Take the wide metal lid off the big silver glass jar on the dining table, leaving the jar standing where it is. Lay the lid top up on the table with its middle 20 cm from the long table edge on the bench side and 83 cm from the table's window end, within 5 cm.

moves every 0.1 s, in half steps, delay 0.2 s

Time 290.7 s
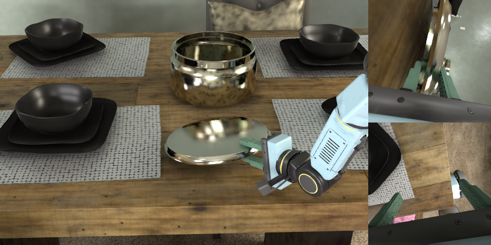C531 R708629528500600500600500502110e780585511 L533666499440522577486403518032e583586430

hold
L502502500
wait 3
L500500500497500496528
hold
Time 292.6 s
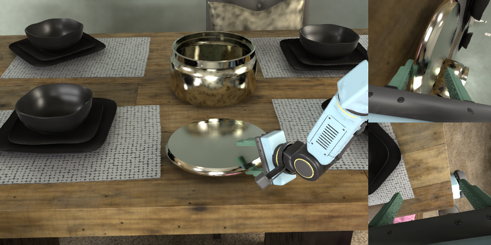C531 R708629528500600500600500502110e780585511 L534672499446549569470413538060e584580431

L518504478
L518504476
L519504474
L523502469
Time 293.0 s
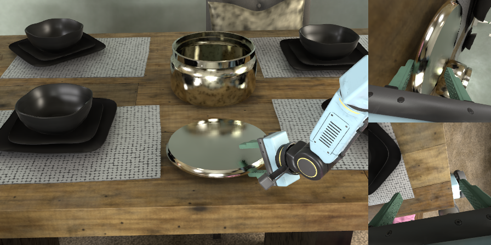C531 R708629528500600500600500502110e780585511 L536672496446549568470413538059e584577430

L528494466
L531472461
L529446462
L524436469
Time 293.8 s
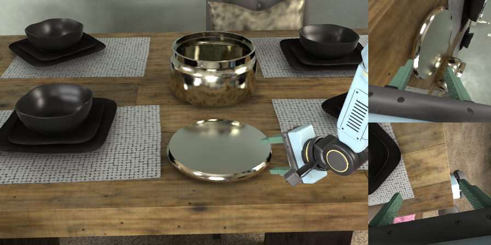C531 R708629528500600500600500502110e780585511 L546657484446550568469413539060e590557429

hold
hold
hold
hold
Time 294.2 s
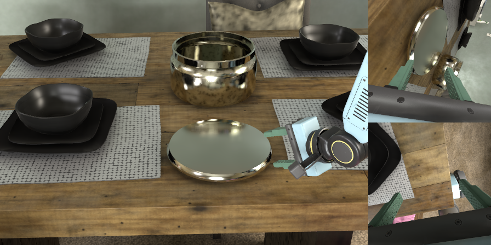C531 R708629528500600500600500502110e780585511 L547655483446550568469413539060e590556429

hold
hold
hold
hold
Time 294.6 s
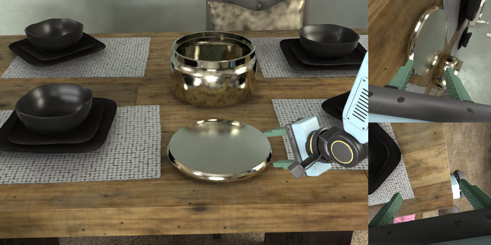C531 R708629528500600500600500502110e780585511 L547655483446550568469413539060e590556429

hold
hold
hold
hold
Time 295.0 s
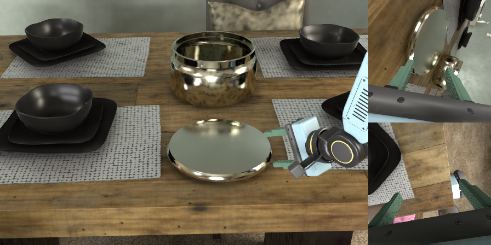C531 R708629528500600500600500502110e780585511 L547655483446550568469413539060e590556429

done
